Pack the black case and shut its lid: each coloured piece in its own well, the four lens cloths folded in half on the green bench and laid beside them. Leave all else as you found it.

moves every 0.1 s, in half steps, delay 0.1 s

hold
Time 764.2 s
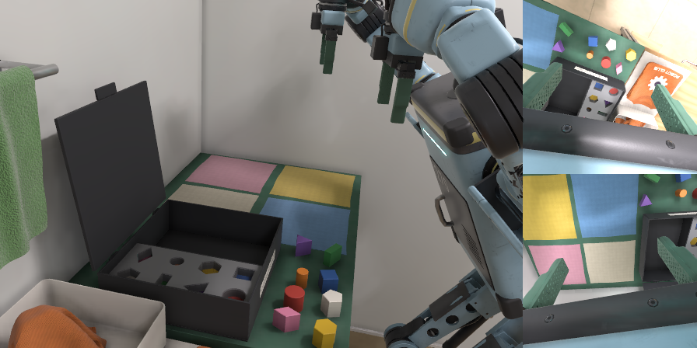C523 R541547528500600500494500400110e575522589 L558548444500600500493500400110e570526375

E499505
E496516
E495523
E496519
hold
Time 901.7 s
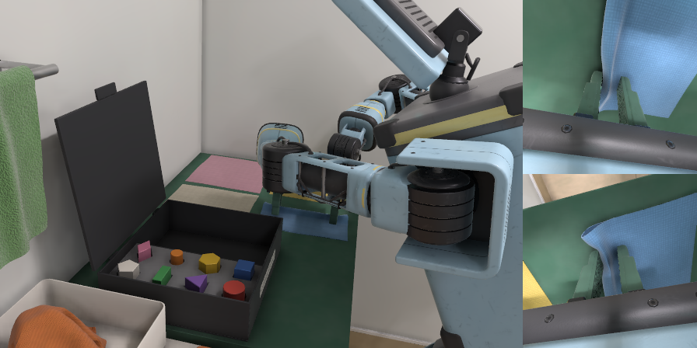C523 R561654535500600499478499403015e605574592 L519653545500600500478500402016e516587468

R497504495500500500495 L498506492500500500495
R498504492 L498506492
R500506496500500500495 L498504496500500500495
L498506496
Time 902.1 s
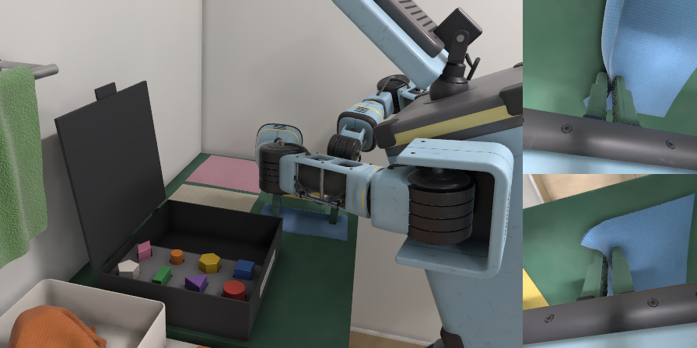C523 R560654534500600500478500403003e604574592 L519653543500600500478500402004e515587467

R500504500
hold
hold
R500506500500500500490
hold
R500504500
hold
hold
hold
hold
R500506500
hold
R500504500
hold
hold
hold
R500506500
hold
hold
R500504500
hold
hold
hold
R500506500
hold
R500504500
hold
hold
hold
R500506500
hold
hold
R500504500
hold
hold
hold
R500506500
hold
hold
R500504500
hold
hold
hold
R500506500
hold
R500504500
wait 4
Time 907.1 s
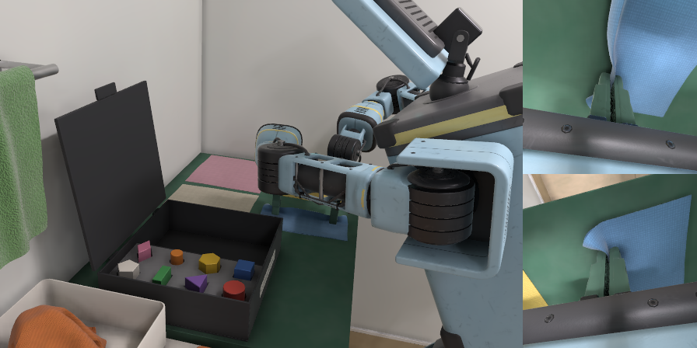C523 R560654534500600500478500403002e604574592 L519653543500600501478501402003e515587467

R498496496 L498496496
R497484495 L496484493
R495468489 L495468489
R496456487 L496456487499500498500
R493452486499500498500 L493452486
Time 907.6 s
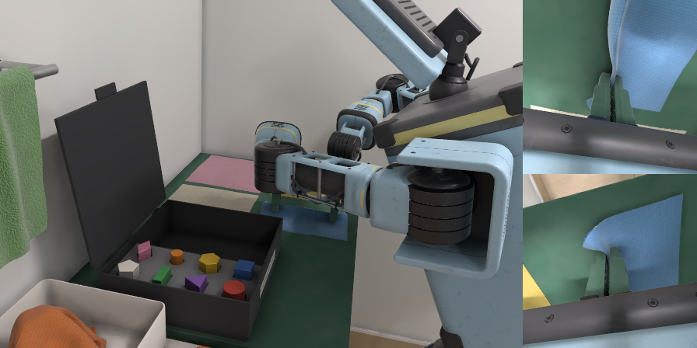C523 R560650532500600500478500403002e603572591 L518648541500600501478500403003e511584465

R489450483 L488450486
R485450483 L486450485498500501500
R482450482 L483452484
R480452483e479468488 L481454485e483470484
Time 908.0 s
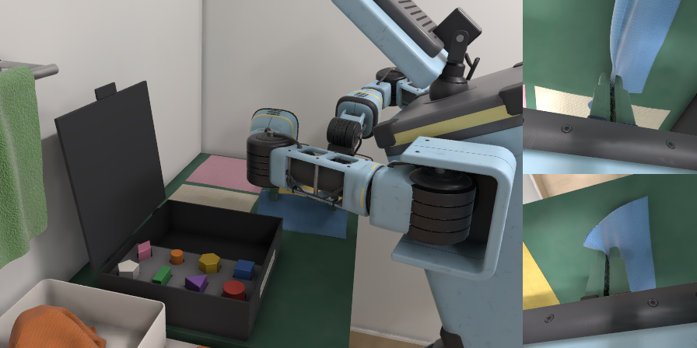C523 R557639529500600500478500403002e600566590 L516638538500600500478500403003e508579461

R480454483e478466486 L479454484e483468484
R479454484 L479452484
R478454482 L476454483
R477454485 L476456483
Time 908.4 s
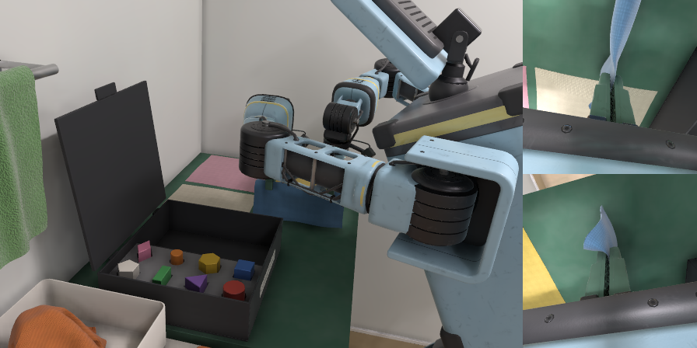C523 R553629525500600500478500403002e596560587 L511627534500600500478500403003e504573458

R476454483 L476454483
R476454483 L477454485
R478454482 L477454485
R477456485 L476456483
